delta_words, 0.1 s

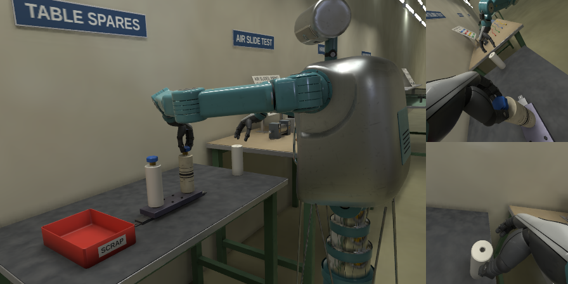R 128 285 1572, -41 90 -17, -39 0 92, 80, tips 15 -1 124, 21 94 125, 4 94 125. L -120 255 1231, 0 100 0, -43 0 -90, 30, tips 15 -24 124, 22 -68 125, 4 -69 124. Camera 472, -1 19 98, 100 5 0

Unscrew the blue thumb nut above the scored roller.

R away 1 close 1t500500501i500500500m500500500 L up 1 away 1 ccw 23 close 14t501485497i499511497m501504499
